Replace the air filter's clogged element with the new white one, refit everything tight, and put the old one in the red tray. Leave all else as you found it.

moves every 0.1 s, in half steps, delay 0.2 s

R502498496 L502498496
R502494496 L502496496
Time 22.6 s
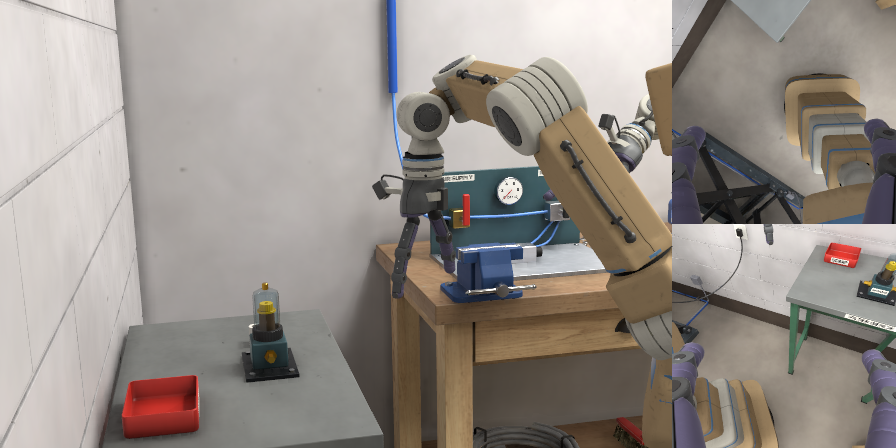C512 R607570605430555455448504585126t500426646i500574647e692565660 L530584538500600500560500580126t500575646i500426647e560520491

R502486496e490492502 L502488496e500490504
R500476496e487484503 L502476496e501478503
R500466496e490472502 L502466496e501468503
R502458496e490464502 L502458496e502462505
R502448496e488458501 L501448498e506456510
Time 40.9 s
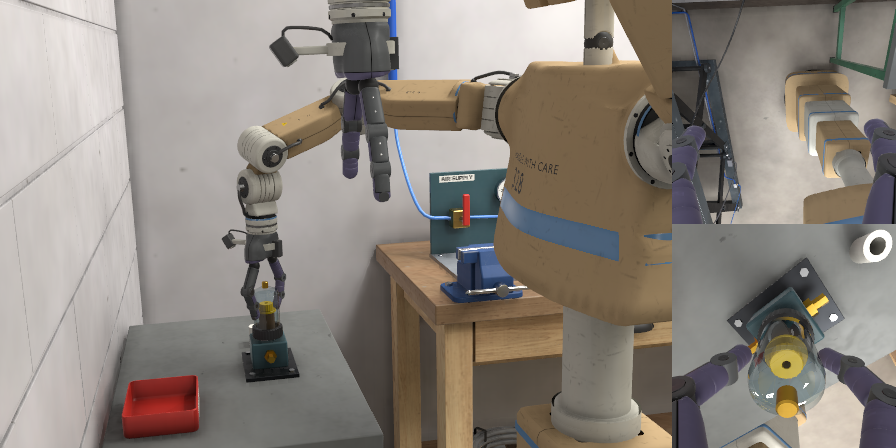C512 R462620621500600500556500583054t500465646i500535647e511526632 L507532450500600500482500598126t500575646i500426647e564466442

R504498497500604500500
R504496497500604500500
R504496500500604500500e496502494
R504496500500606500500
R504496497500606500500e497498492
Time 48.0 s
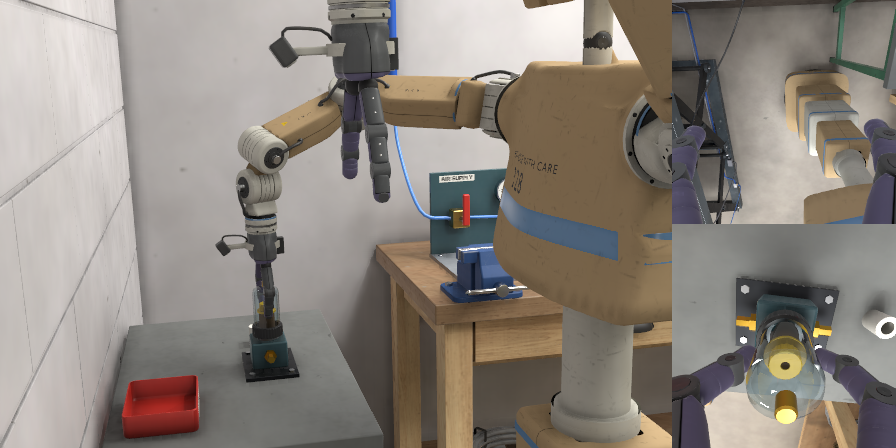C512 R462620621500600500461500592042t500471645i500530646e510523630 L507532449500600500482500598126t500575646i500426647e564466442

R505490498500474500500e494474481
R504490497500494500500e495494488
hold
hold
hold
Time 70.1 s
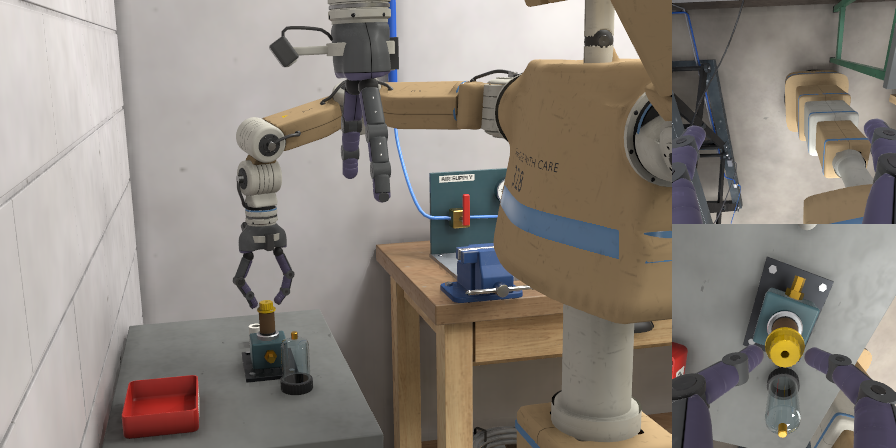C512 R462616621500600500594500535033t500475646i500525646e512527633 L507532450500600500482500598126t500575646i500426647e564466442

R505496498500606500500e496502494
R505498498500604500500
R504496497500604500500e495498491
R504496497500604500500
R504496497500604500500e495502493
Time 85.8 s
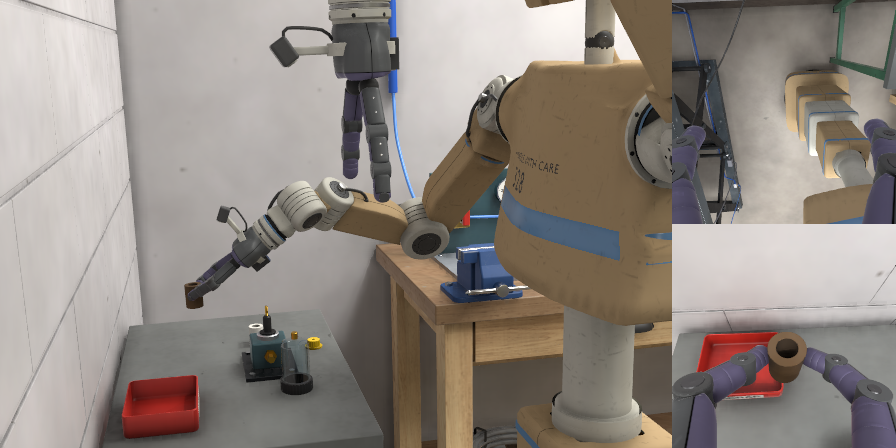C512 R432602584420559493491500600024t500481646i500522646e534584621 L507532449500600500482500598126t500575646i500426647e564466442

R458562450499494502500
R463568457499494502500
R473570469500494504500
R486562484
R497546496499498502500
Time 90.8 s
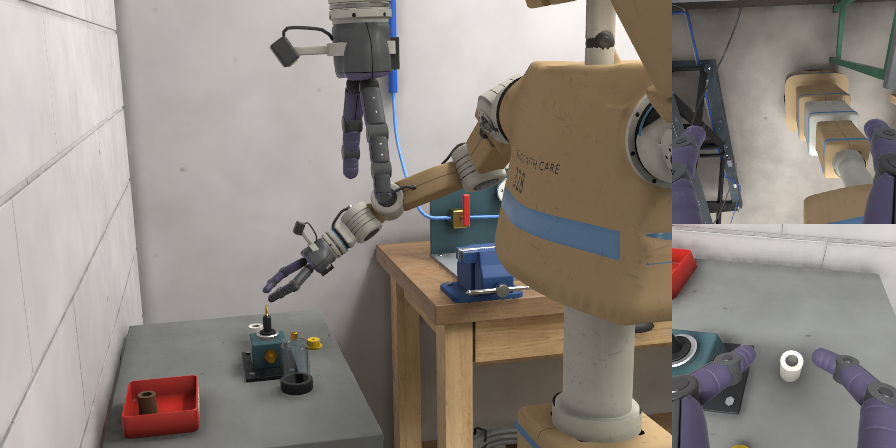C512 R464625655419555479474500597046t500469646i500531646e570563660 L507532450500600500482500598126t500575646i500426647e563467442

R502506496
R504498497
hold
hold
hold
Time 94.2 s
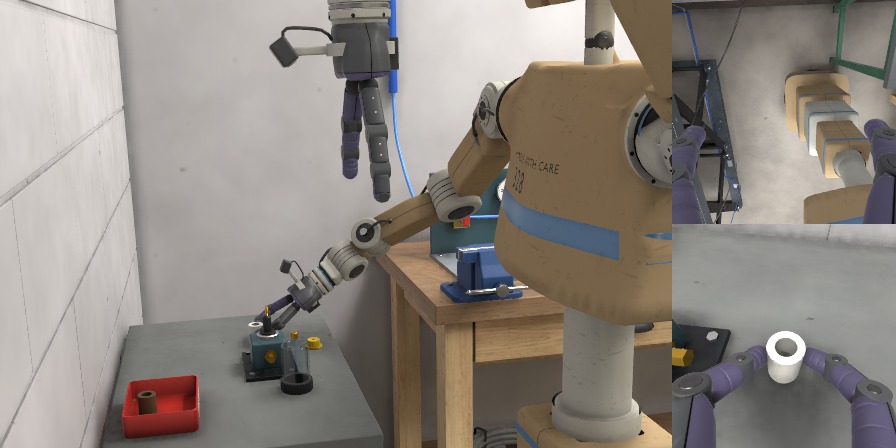C512 R454639653419555480475500597025t500480646i500521646e560572653 L506532450500600500482500598126t500575646i500426647e564467442

R518420444500516500500
R522426428500516500500i500485495
R523430422500516500500t500510496
R523434422499516502500
R523438422501514503500
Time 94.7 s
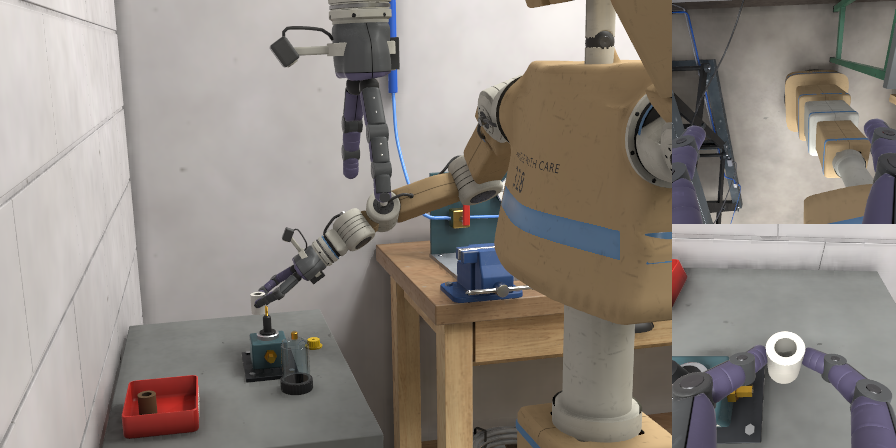C512 R459619639417556492490500599024t500480646i500521646e571567658 L507532449500600500482500598126t500575646i500426647e563466442

R523442426501514503500e493514492
R517474446499510502500e492522485
R511506463500506500500e500532478
R506510483
hold
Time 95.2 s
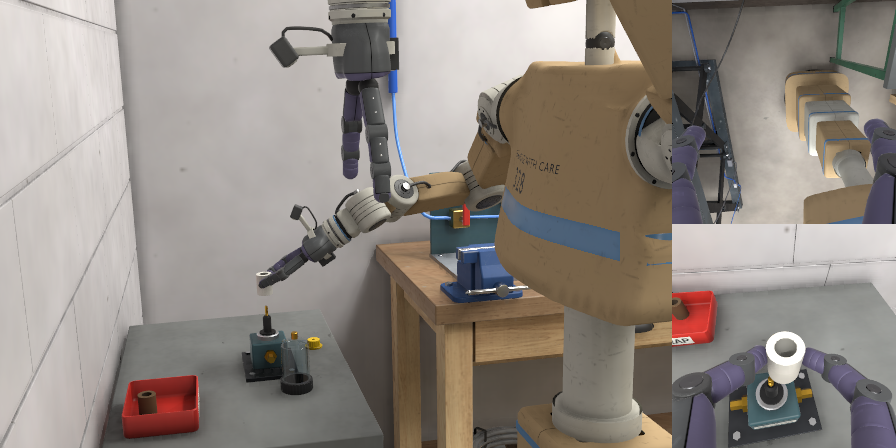C512 R464608623416555502502500600024t500480645i500521646e572571655 L507532449500600500482500598126t500575646i500426647e563467443

hold
hold
R502512496
R500526496
R502528496
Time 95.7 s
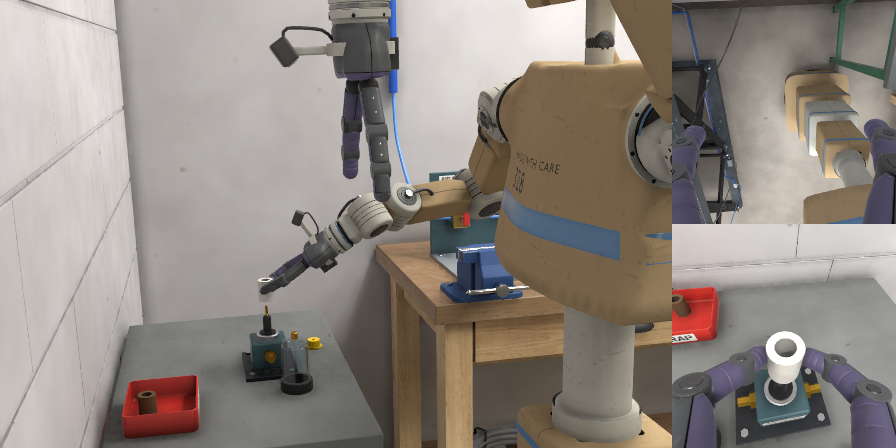C512 R464611621416555502503499600024t500480645i500521646e572574653 L507532450500600500482500598126t500575646i500426647e563467442

R504524497
R504522497
R503520499
R503522499
R504526497
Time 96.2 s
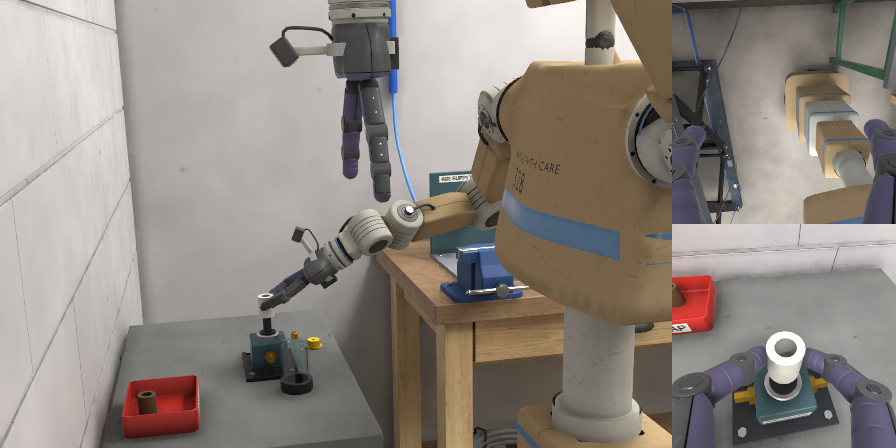C512 R464618621416555502503499600024t500480645i500521646e574578649 L507532450500600500482500598126t500575646i500426647e563467442

R503526499
R503524499
R503512499
hold
hold
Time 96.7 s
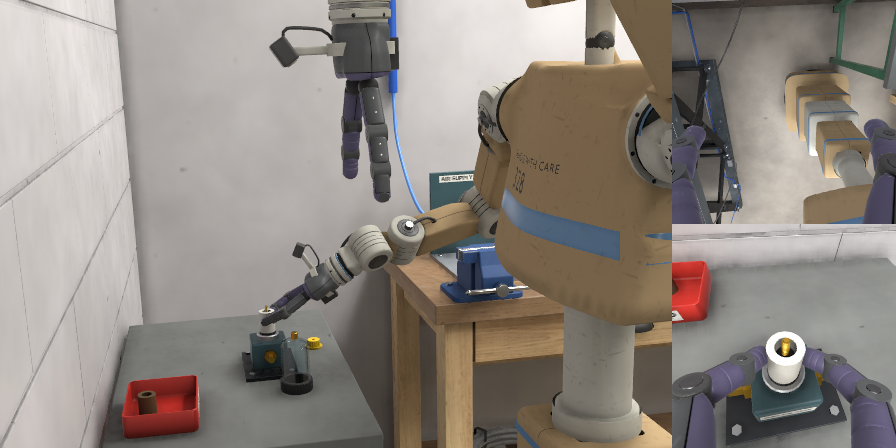C512 R464625621416555502502499600024t500480645i500521646e575581646 L507532450500600500482500598126t500575646i500426647e563467443

Rt500505499i500492498
R503498499502500501500t500499500i500499500
Rt500498500i500502500
R505496498503498499500t500496500i500504500
R519482498505496498500t500492500i500509500
R534466499513490500500t500492500e515470529
R544462506534476494500i500505500e507442550
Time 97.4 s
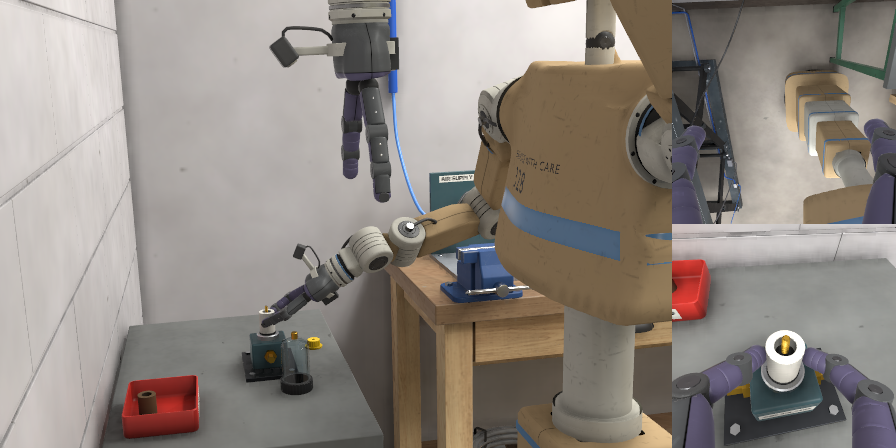C512 R464625621416555503502498600029t500477646i500523646e575581646 L507532450500600500482500598126t500575646i500426647e563467443

R545466513554462484500
R535482519564450478500
R523498525569442474500
R515506529569436469500
R514510531567434468500
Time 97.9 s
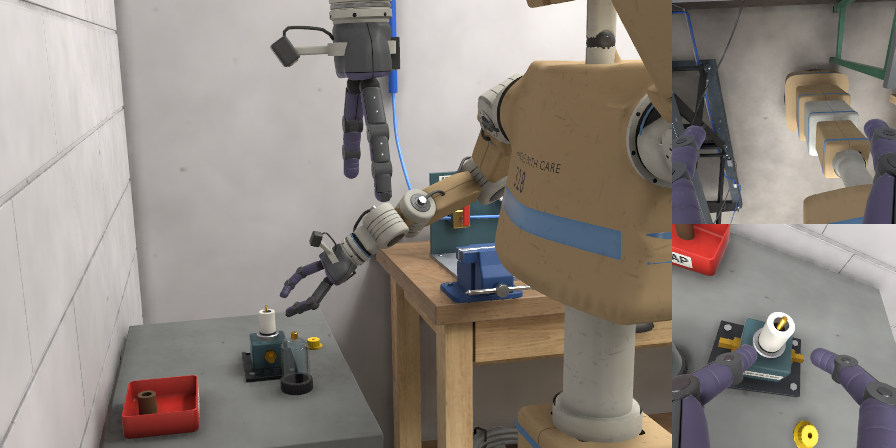C512 R475618624423564501467459585044t500470646i500530646e571558662 L507532450500600500482500598126t500575646i500426647e563467442

R515510532561432470500
R515508534557428470500
R515508534553424468500
R515510532551422469500
R515510532545418471500
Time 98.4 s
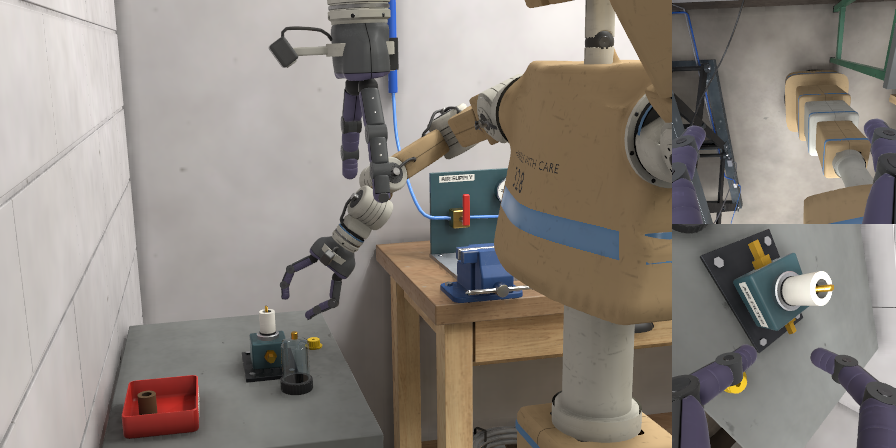C512 R478623633443582501419443512044t500470646i500530646e558542666 L507532449500600500482500598126t500575646i500426647e564466442

R515510529539418470500
R513512529537414469500
R511516523532412471500
R510520516525412472500
R508522511521412470500e443520470
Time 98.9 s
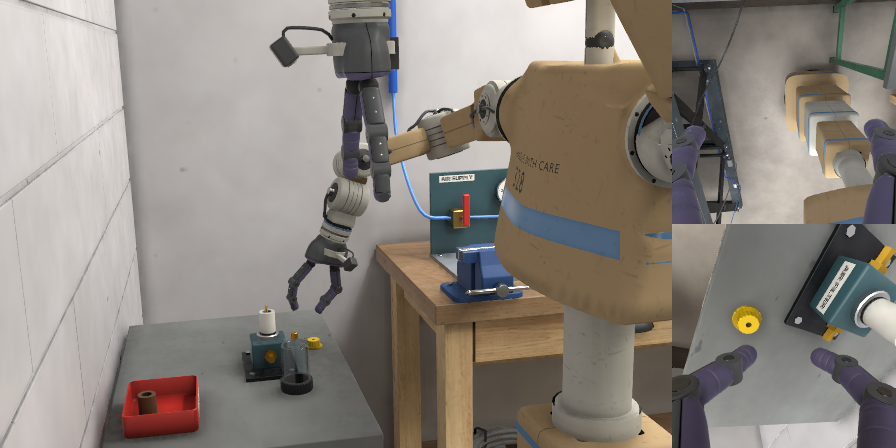C512 R482627642468595500433477429044t500470646i500530646e551547662 L507532450500600500482500598126t500575646i500426647e564466442

R505526509519408471500e433500469
R504526506513410473500e430494466
R501520503509424478500e440498464
R499514502503440484500e450500466
R502508501503466490500e469498478
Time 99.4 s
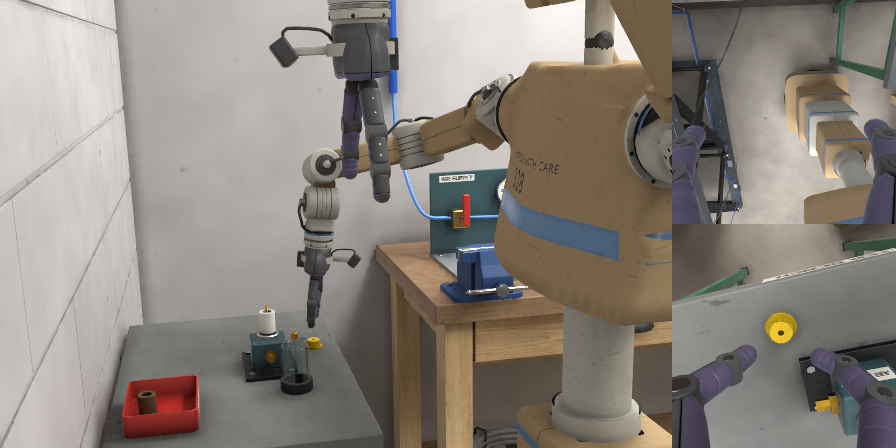C512 R484635645494600499507499400044t500470646i500530646e536549654 L506532450500600500482500598126t500575646i500426647e564466442

hold
hold
hold
R502514496t500503500i500497500
R499530497i500495499
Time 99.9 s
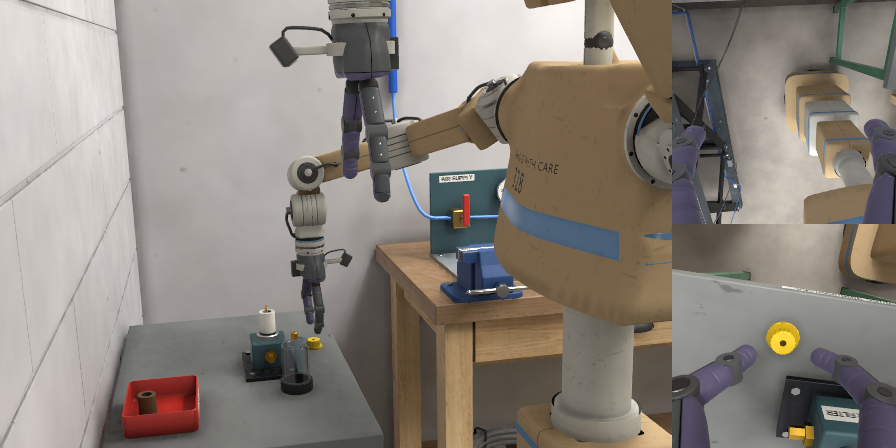C512 R484637646501600500528500404044t500470646i500530646e532548652 L507532450500600500482500598126t500575646i500426647e564466442

R501532498t500503500i500497500
R501528498501500503500t500503499i500495499
R503514499t500500501i500501501
Rt500504499i500495499
Rt500499501i500501501
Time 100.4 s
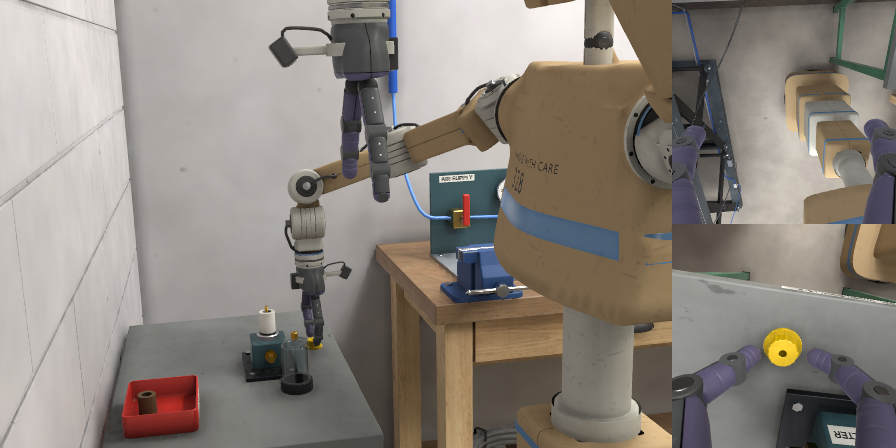C512 R483645645500600500528500404035t500473645i500525646e531552650 L506532450500600500482500598126t500575646i500426647e564466442

hold
Rt500504501i500497501
Rt500505500
R504498497500502500500t500506500i500495500
Rt500506500i500495500
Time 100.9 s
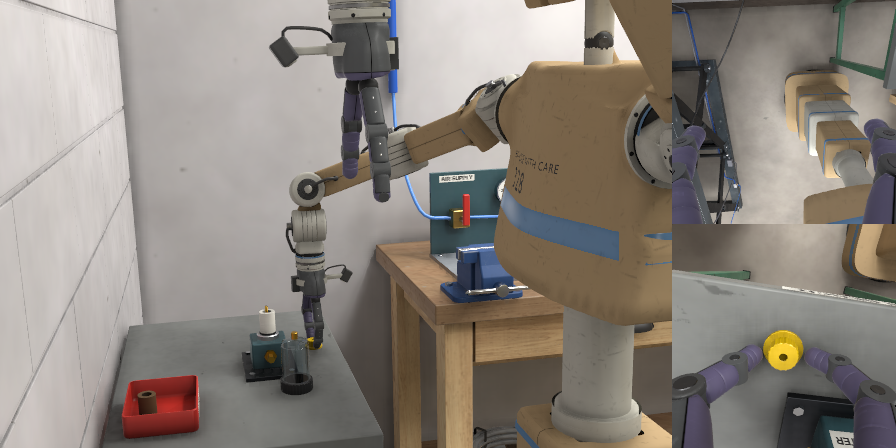C512 R483645645500600500528500404029t500477646i500523647e531552650 L506532450500600500482500598126t500575646i500426647e564466442

Rt500506500i500495500
R501496498t500506500i500495500
Rt500504498i500493498
Rt500510495i500483493
R504492497500498500500t500516492i500474488
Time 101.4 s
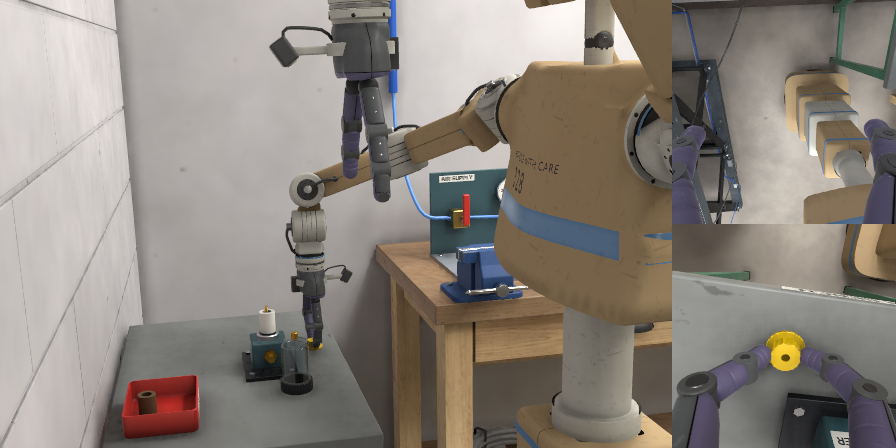C512 R483645645500600500527500404021t500482647i500520647e531552650 L507532450500600500482500598126t500575646i500426647e564466442

R504476497500482500500t500517492i500474488
R503456499500460500500t500517493
R504442497500434500500
R499436493500414500500
R495436491500406500500e493452505
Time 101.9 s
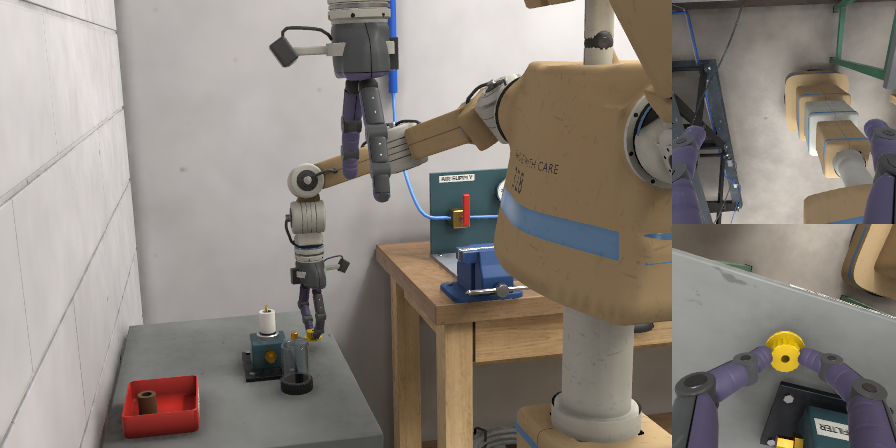C512 R483639645500600500548500412018t500483645i500518646e531550651 L507532450500600500482500598126t500575646i500426647e564466442

R495436488500404500500e483438503
R494436486500404500500e479442498
R488436483500402500500e479446492
R486442480500404500500e476446486
R482448473500404500500e471444477 Le494502499
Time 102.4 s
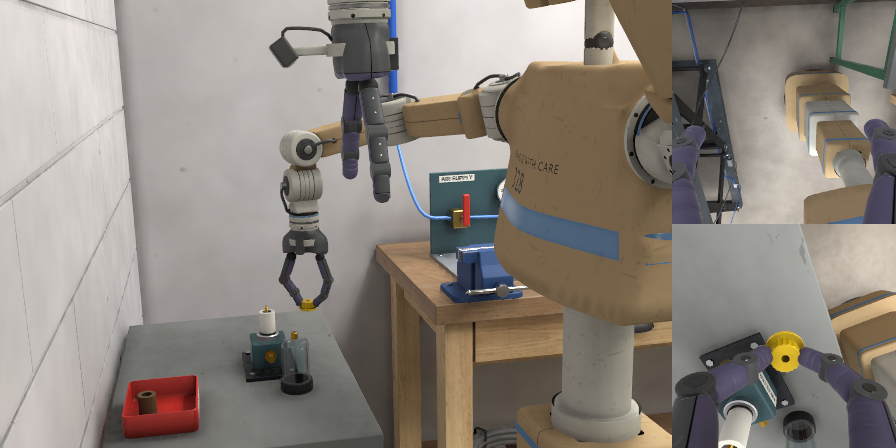C512 R480621642500600500600500493018t500483645i500518646e529533653 L507532450500600500482500598126t500575646i500426647e564466442

R477456469500404500500e469452472
R476462468502404501500
R475470465503406499500
R472476462501406498500
R467482457500404500500
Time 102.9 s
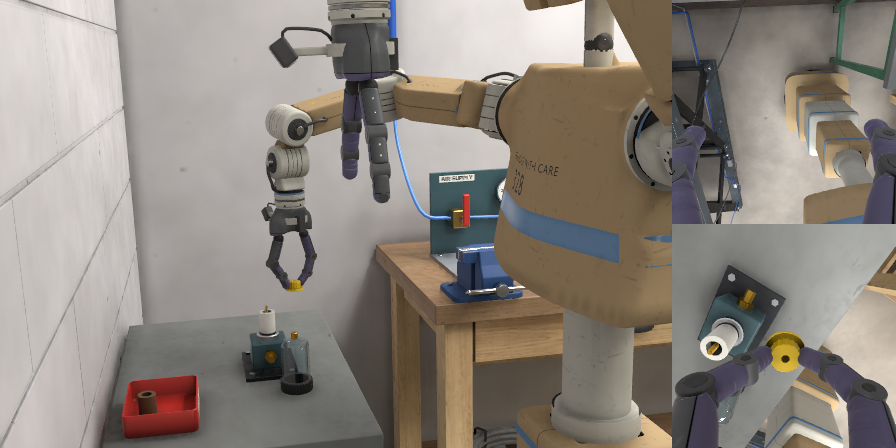C512 R474610634500600500566500575018t500483645i500518646e522522647 L506532450500600500482500598126t500575646i500426647e564467443

R467488455500404500500
R467496455500402500500
R469506458499404502500
R481516471499418502500
R494520486500438500500
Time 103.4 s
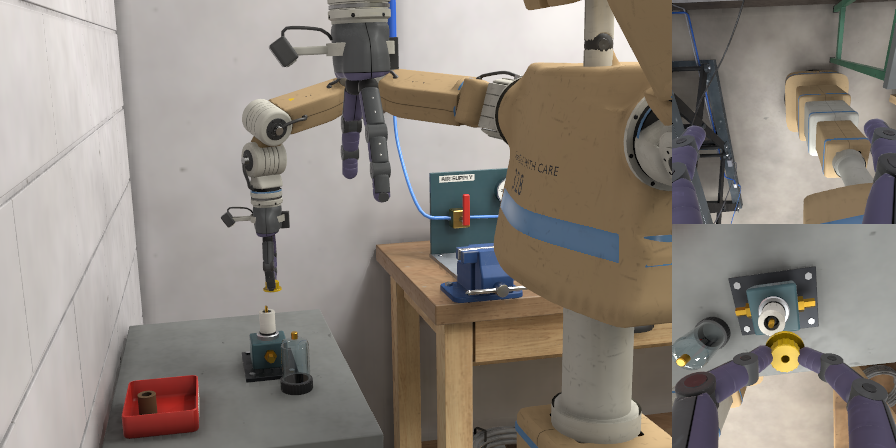C512 R464609623501600500481500598018t500483645i500518646e513519634 L506532449500600500482500598126t500575646i500426647e564467443

R500512496500466500500
hold
hold
hold
R504500497501500503500
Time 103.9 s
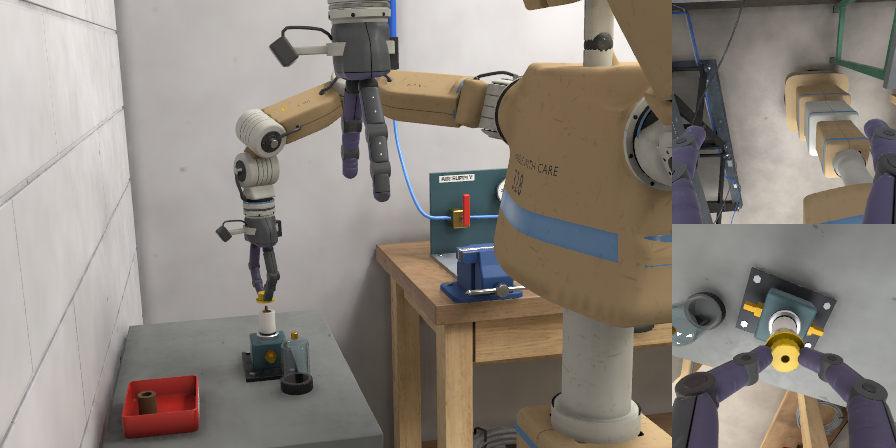C512 R462612621501600500453500588018t500483645i500518646e511520631 L507532450500600500482500598126t500575646i500426647e564467443

R504504495
R505504498
R505506498
R505508498
R504506497
R503502499
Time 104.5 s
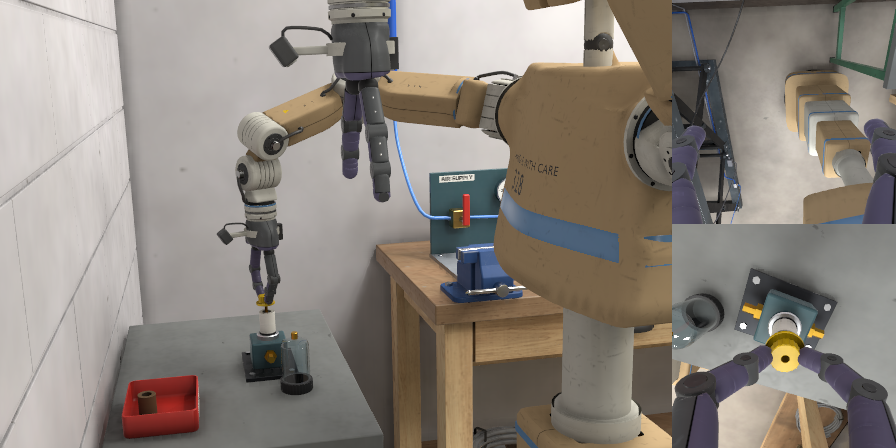C512 R462614621500600500453500588018t500483645i500518646e511521632 L507532450500600500482500598126t500575646i500426647e564467443

hold
hold
R504502497t500520491i500469484
R504506497500508500500t500530484i500457472
R504502497500546500500t500532482i500454469
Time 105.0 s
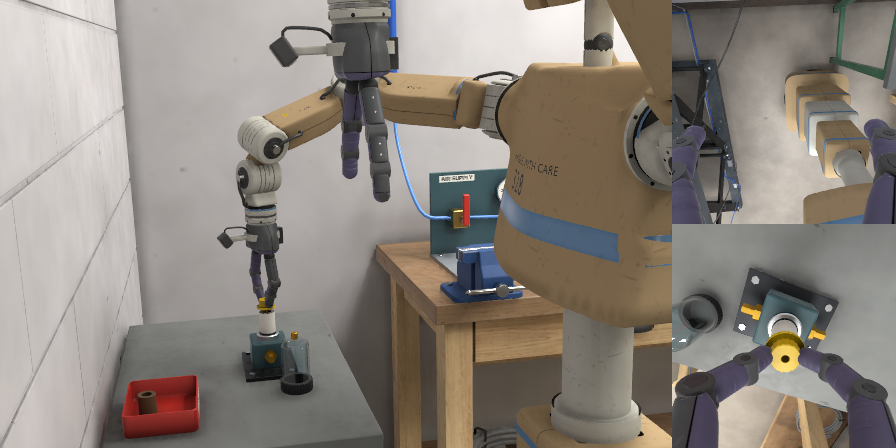C512 R462616621500600500453500588018t500483645i500518646e511522632 L506532450500600500482500598126t500575646i500426647e564467443

R503498499499586502500i500454469
R503496499499602502500
R503496499500606500500
R503496499500606500500
R504496497500606500500
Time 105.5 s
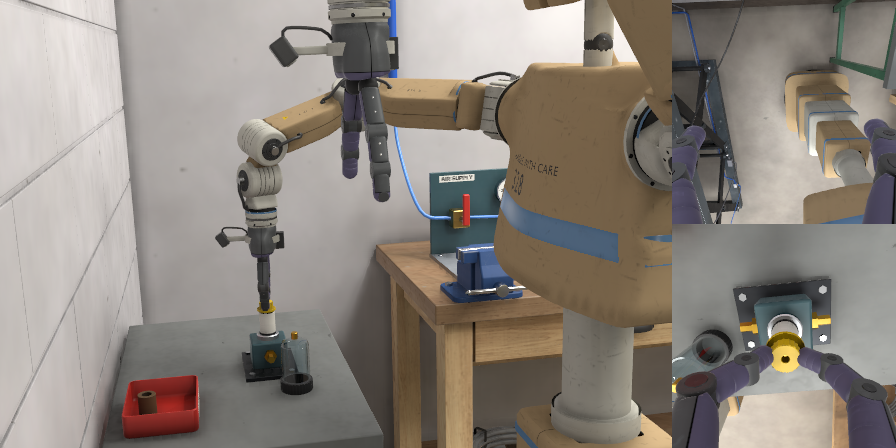C512 R462617621499600500506500600017t500484645i500518646e511525633 L507532450500600500482500598126t500575646i500426647e564467443

R505496498500606500500e494506495
R505496498500608500500
R505496498500608500500e495500493
R505496498500608500500
R506496496500608500500e495500493
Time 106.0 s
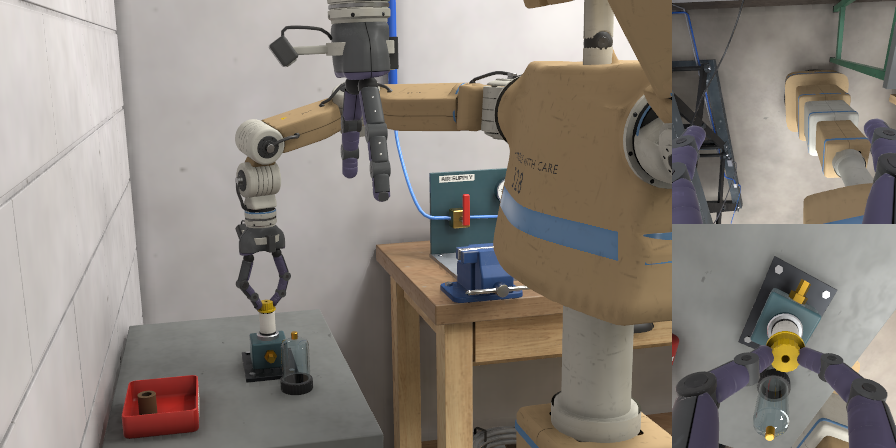C512 R462617621500600500592500538017t500484645i500518646e511527633 L506532450500600500482500598126t500575646i500426647e564467442

R506496496500608500500
R506496496500604500500e495498493
R506496496500606500500
R507496495500606500500e496502494
R507496495498604499500e496500494
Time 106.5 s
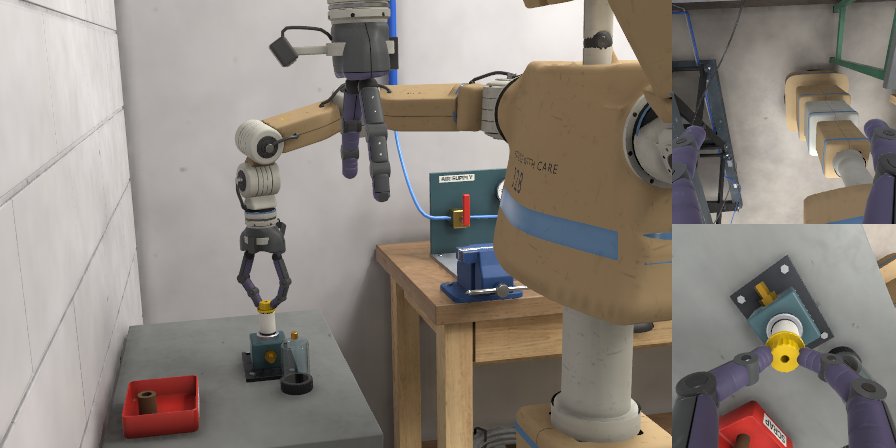C512 R462617621500600500580500440017t500484645i500517646e511528633 L506532450500600500482500598126t500575646i500426647e564467442

R505496494498608499500e495500491
R505496494500608500500e492500494
R505496494500608500500e496502494
R505496494500608500500e497500492
R504496493500606500500e495500491
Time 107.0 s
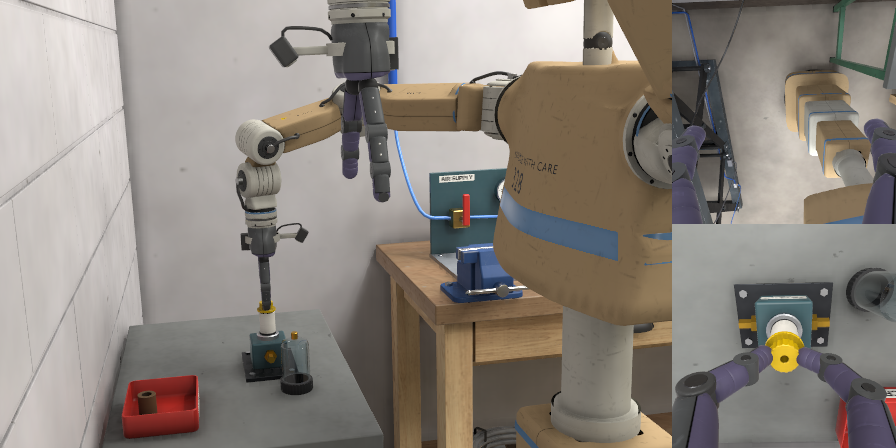C512 R463617621500600500502500400017t500484645i500517646e511527633 L507532450500600500482500598126t500575646i500426647e564467442

R504496493499606502500e496504494 Le497500510
R504496493497606501500e497504496
R503496495498604499500e495502491 Le494500504
R503496495500606500500e495502493
R503496495500606500500e494502495
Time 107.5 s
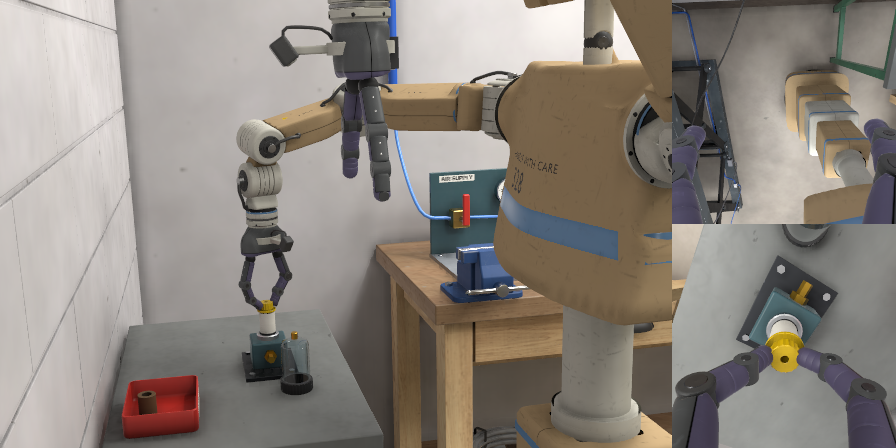C512 R463617621500600499410500457017t500484645i500517646e511527633 L507532450500600500482500598126t500575646i500426647e564466442

R503496495499608502500e495500496
R503496495499606502500 Le493502505
R502496496500608500500e493510492
R502496496500598500500
R502496496500560500500
